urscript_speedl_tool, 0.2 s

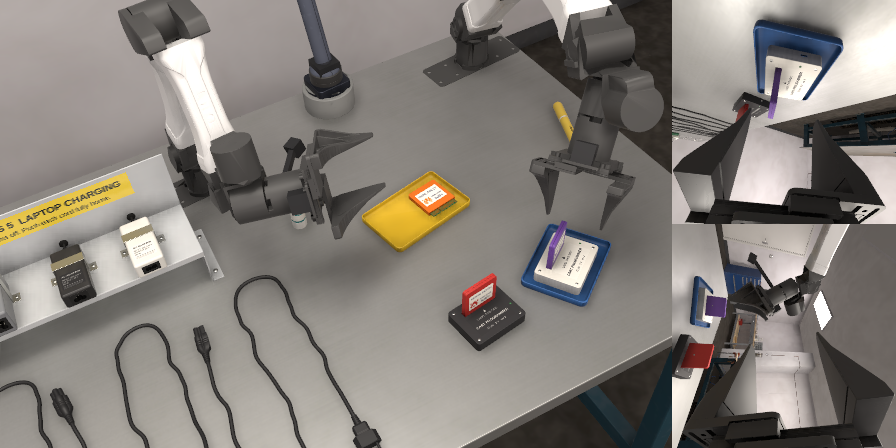R -26 715 769, 99 -14 7, -15 -92 36, 75. L 265 822 739, -28 81 -52, 87 -2 -50, 75. Camera 918, -8 73 67, 99 11 0

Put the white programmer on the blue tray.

speedl(in_tool([0.000, 0.000, 0.000, 0.00, 0.00, 0.00]), a=5) # right
rq_move(1) # right
speedl(in_tool([-0.065, -0.015, -0.126, 0.00, 0.01, 0.00]), a=5) # left
rq_move(0) # left
